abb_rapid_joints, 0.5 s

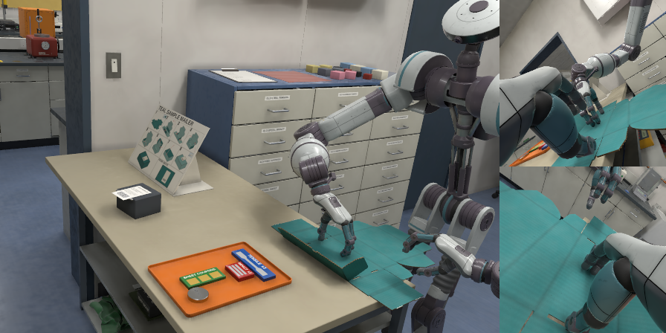R joints 56 33 -63 101 79 -67 -44, 558 20 22, 0 1 -100, -12 99 1, 90, tips 21 3 153, 30 113 154, 6 114 154. L joints 4 68 -24 106 164 -49 -117, 458 267 78, 24 -72 -65, -20 62 -76, 55, tips 21 -20 153, 30 -95 155, 6 -96 155. Torso joints 548. Base. Camera 1571 1039 759, -51 -79 -33, -85 51 9
T_ROB_R: MoveAbsJ [56.4,33.4,-62.8,100.9,78.9,-66.5,-44.2], vmax, fine, tool0;
T_ROB_R: g_MoveTo 90.4;
T_ROB_R: Set_thumb [21.4,2.6,153.3];
T_ROB_R: Set_index [30.0,112.9,154.3];
T_ROB_R: Set_middle [5.9,113.8,154.2];
T_ROB_L: MoveAbsJ [3.9,68.4,-23.8,106.1,163.5,-48.5,-116.6], vmax, fine, tool0;
T_ROB_L: g_MoveTo 54.7;
T_ROB_L: Set_thumb [21.2,-20.5,153.5];
T_ROB_L: Set_index [30.2,-95.3,155.0];
T_ROB_L: Set_middle [6.0,-95.9,154.6];
Set_torso [547.7];
Set_base [0.0,0.0,0.0];

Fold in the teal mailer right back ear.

T_ROB_R: MoveAbsJ [55.9,33.3,-62.9,100.0,79.3,-66.1,-45.2], vmax, fine, tool0;
T_ROB_R: g_MoveTo 75.5;
T_ROB_R: Set_thumb [21.3,9.3,153.3];
T_ROB_R: Set_index [29.9,113.6,154.3];
T_ROB_R: Set_middle [5.9,111.5,154.8];
T_ROB_L: MoveAbsJ [-5.4,55.0,-13.2,102.6,155.9,-52.4,-116.9], vmax, fine, tool0;
T_ROB_L: g_MoveTo 54.6;
T_ROB_L: Set_thumb [21.4,-20.8,153.5];
T_ROB_L: Set_middle [6.0,-96.1,154.7];
Set_base [0.0,-0.1,0.0];
